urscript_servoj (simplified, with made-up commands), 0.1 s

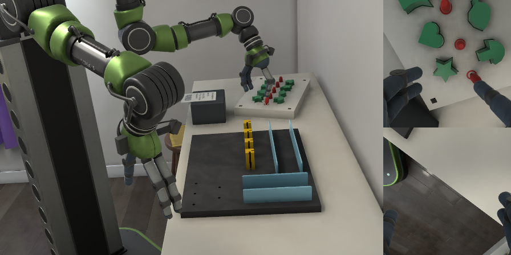R joints -8 58 17 6 -115 9, 664 -126 175, 0 0 -100, 100 0 0, 126, tips 0 -75 146, 12 74 147, -12 74 147. L joints 68 -2 97 34 -80 110, 277 561 75, -6 1 -100, 100 0 -6, 66, tips 0 43 144, 12 -40 147, -12 -40 147. Torso joints 745. Base. Camera 1334 -499 656, -73 53 -42, 62 77 -11
right: servoj([-0.1465, 1.0177, 0.2972, 0.1034, -2.0068, 0.1566])
right: rq_move(0)
right: set_thumb([0.000, -0.075, 0.146])
right: set_index([0.012, 0.074, 0.147])
right: set_middle([-0.012, 0.074, 0.147])
left: servoj([1.1846, -0.0413, 1.6939, 0.5899, -1.4029, 1.9284])
left: rq_move(121)
left: set_thumb([0.000, 0.043, 0.144])
left: set_index([0.012, -0.040, 0.147])
left: set_middle([-0.012, -0.040, 0.147])
set_torso([0.745])
set_base([0.000, 0.000, 0.0000])

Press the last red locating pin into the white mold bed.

right: servoj([-0.1492, 1.0507, 0.2322, 0.1025, -1.9754, 0.1566])
left: servoj([1.1779, -0.0336, 1.6267, 0.5642, -1.3690, 1.9142])
left: rq_move(125)
left: set_thumb([0.000, 0.042, 0.146])
set_torso([0.744])
set_base([0.000, 0.000, -0.0002])
